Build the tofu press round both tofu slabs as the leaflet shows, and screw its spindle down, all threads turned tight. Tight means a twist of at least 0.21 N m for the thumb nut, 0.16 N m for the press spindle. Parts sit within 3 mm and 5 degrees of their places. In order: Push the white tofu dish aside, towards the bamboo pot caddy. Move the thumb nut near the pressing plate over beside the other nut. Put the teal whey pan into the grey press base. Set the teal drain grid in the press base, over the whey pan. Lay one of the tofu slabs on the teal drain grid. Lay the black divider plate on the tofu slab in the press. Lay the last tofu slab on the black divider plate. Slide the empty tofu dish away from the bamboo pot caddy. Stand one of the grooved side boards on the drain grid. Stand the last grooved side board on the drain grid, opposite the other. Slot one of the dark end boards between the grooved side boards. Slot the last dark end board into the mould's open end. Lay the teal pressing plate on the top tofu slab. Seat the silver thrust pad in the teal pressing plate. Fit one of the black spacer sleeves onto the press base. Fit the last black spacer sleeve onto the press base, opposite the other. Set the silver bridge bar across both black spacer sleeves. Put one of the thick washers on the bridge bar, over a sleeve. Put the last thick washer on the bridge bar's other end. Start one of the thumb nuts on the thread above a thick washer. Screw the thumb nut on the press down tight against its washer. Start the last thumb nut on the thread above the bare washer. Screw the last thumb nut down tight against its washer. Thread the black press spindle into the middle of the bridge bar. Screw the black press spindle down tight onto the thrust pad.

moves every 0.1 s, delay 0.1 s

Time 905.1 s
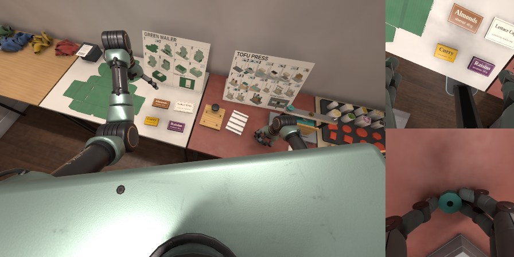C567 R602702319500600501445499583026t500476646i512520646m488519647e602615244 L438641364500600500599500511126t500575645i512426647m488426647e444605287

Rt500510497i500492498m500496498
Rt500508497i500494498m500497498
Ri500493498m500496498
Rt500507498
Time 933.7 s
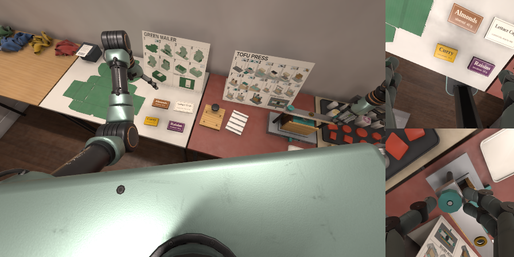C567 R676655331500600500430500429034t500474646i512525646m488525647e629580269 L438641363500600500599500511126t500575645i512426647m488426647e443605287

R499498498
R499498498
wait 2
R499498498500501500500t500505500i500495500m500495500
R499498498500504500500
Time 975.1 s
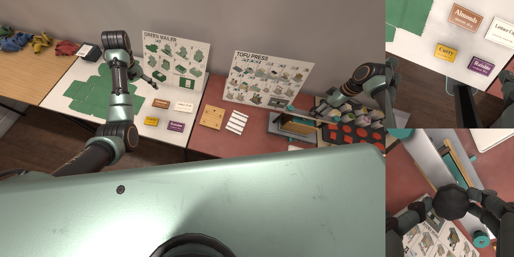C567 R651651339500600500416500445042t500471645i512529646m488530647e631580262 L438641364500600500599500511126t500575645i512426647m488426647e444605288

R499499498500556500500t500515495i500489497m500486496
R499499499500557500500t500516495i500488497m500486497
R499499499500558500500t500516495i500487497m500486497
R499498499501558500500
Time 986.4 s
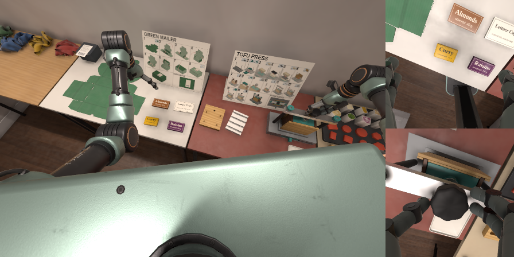C567 R650653339500600500596500528053t500465645i512534647m488535647e630581262 L438641363500600500599500511126t500575645i512426647m488426647e443605287

R499498498500444500500
R499498498500445500500
R499498498501445500500
R500498498501444500500
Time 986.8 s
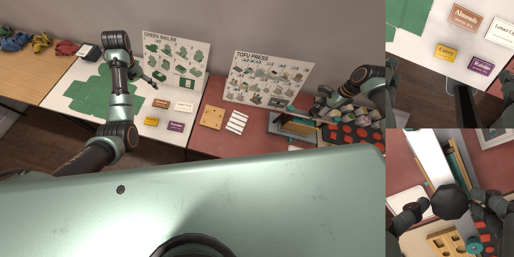C567 R650653339500600500542500591053t500465645i512534647m488535647e630581262 L438641363500600500599500511126t500575645i512426647m488426647e444605287

R500499498500445500500
R499499498500447500500
R499499498500456500500
R499498498500468499500
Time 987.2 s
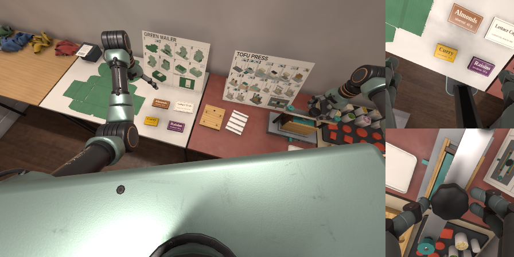C567 R651653338500600500468500595053t500465645i512535647m488535647e630581262 L438641363500600500599500511126t500575645i512426647m488426647e444605287

R499498499500482499500
hold
hold
R499498498500502500500t500504500i500496500m500496500
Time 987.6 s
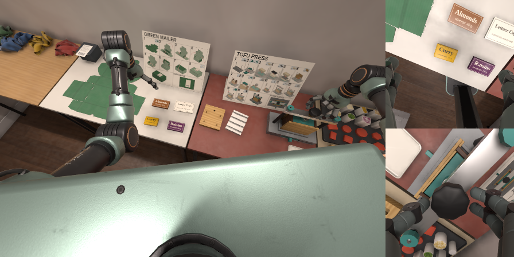C567 R651653339501600500453500589053t500465645i512535647m488535647e630581262 L438641363500600500599500511126t500575645i512426647m488426647e444605287

R499498498500504500500t500505500i500495500m500495500
R499498498500510500500i500495500m500495500
R498498498501517500500t500505500i500495500m500495500
R498498498501528500500t500505500i500495500m500495500
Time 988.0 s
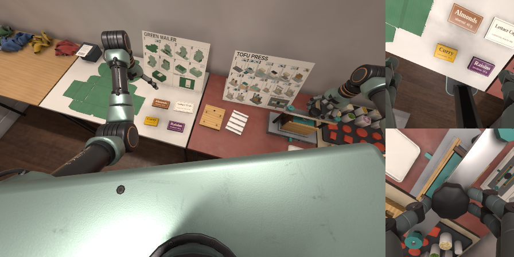C567 R650653338500600500467500594044t500469645i512530647m488530647e630581262 L438641363500600500599500511126t500575645i512426647m488426647e444605287

R498499498500538500500t500499500i500495500m500494500
R498499498500547500500t500501500i500499500m500499500
R498499498500552500500t500514496i500490497m500490497
R499499498500554500500t500528490i500481494m500480493
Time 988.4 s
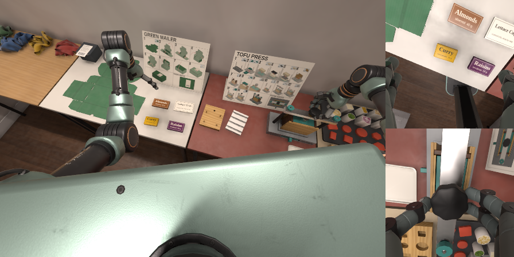C567 R650653338500600500533500594041t500470645i512528647m488528647e630581262 L438641363500600500599500511126t500575645i512426647m488426647e444605287

R499499498500554500500t500536484i500474490m500472489
R499499498500555500500m500473490
R499498499500554500500i500474491m500472490
R499498499500550500500
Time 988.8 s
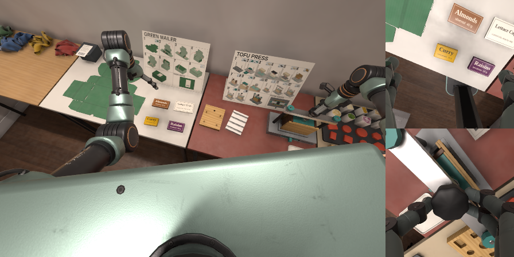C567 R650653339500600500591500540038t500472645i512527646m488527646e630581262 L438641363500600500599500511126t500575645i512426647m488426647e444605287

R499498499500546500500
R499498499501541500500
R499498499501538500500
R499498499500534500500
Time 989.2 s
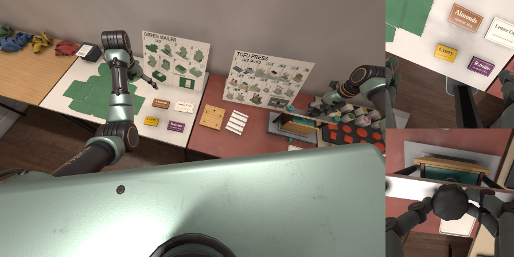C567 R650653339500600500598500479038t500472645i512526646m488527646e630581262 L438641363500600500599500511126t500575645i512426647m488426647e444605287

R499498499500530500500
R499498499500525500500
R499498499500521500500
R499498499500517500500
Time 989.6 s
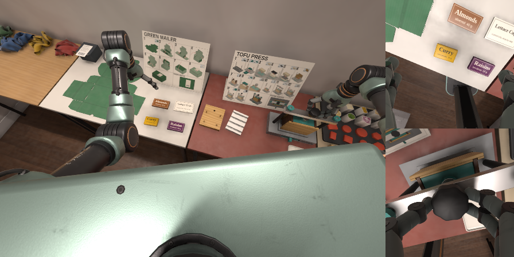C567 R650653339500600500582500443038t500472645i512527646m488527646e630582262 L438641363500600500599500511126t500575645i512426647m488426647e444605287

R499498499501513500500
R499498499501507500500
hold
R499498499500501500500
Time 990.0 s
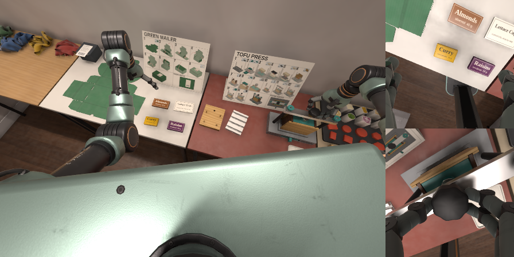C567 R650653339500600500575500434038t500472645i512527646m488527646e630581262 L438641364500600500599500511126t500575645i512426647m488426647e444605287

hold
hold
R499498499500503500500
R499498499500506500500
R499498499500508500500
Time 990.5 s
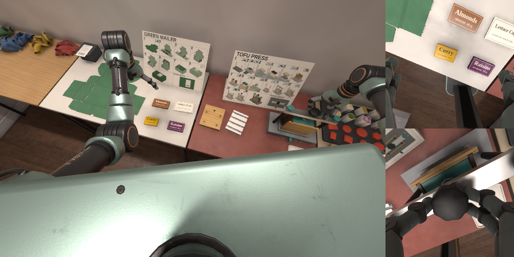C567 R650653339500600500573500432038t500472645i512527646m488527646e630582263 L438641364500600500599500511126t500575645i512426647m488426647e443605287

R499498499501509500500
R499498499501509500500
R499498499500508500500
R499498499500505500500
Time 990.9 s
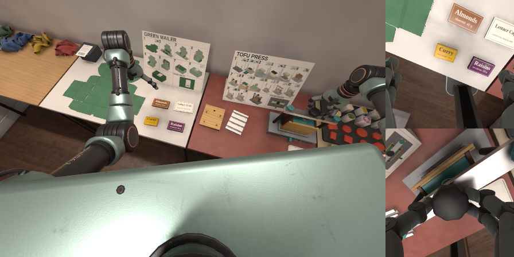C567 R650653339500600500565500424038t500472645i512527646m488527646e630582263 L438641364500600500599500511126t500575645i512426647m488426647e443605287

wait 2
Rt500518494i500486496m500485496
Rt500501500i500499500m500499500
Rt500499500i500501500m500501500
Rt500497500i500502500m500502500
Rt500497500i500503500m500503500
Rt500494500i500507500m500506500
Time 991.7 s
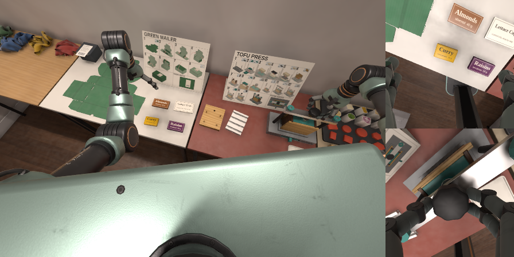C567 R650653339500600500563500422044t500469645i512529646m488530647e630582263 L438641364500600500599500511126t500575645i512426647m488426647e444605287

Ri500507500m500507500
Ri500505500m500505500
Ri500502500m500502500
hold
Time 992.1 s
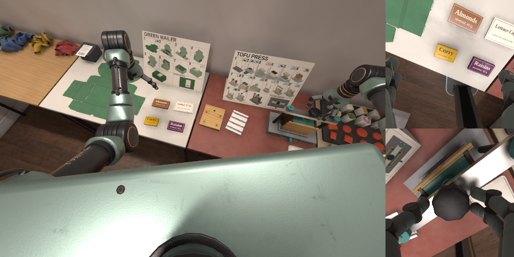C567 R650653339500600500562500422056t500463645i512536646m488536647e630582262 L438641363500600500599500511126t500575645i512426647m488426647e444605287

Rt500499501
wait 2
R499492498t500492500i500509500m500508500
R498485499t500483500i500517500m500517500
R492476501499499499500t500479500i500521500m500521500
R482472503498500499500
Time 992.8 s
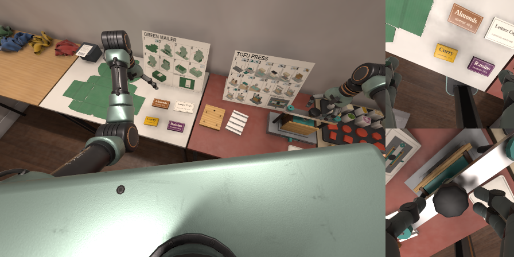C567 R650649339500600500563500422077t500453646i512546647m488546647e631578262 L438641363500600500599500511126t500575645i512426647m488426647e443605287

R468474507
R455478510
R449480511
R449481511501500501500
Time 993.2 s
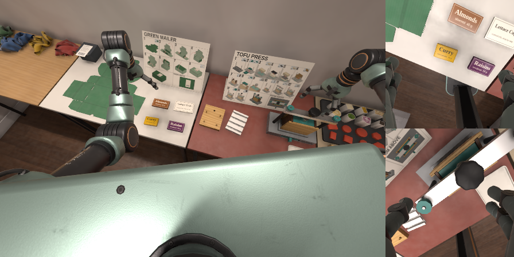C567 R635639343501600498562498422099t500441646i512557647m488558647e629581265 L438641363500600500599500511126t500575645i512426647m488426647e443605287

R459485508
R471489504501500501500
R485493501
R495497499
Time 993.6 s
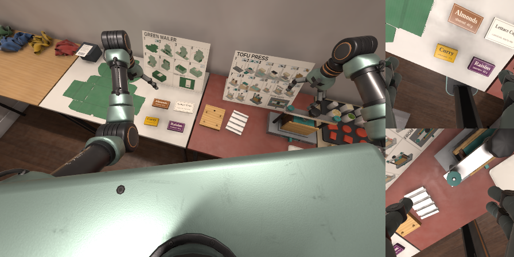C567 R619633347500600500562500422100t500441646i512557647m488558647e626586268 L438641363500600500599500511126t500575645i512426647m488426647e444605287

hold
hold
hold
hold
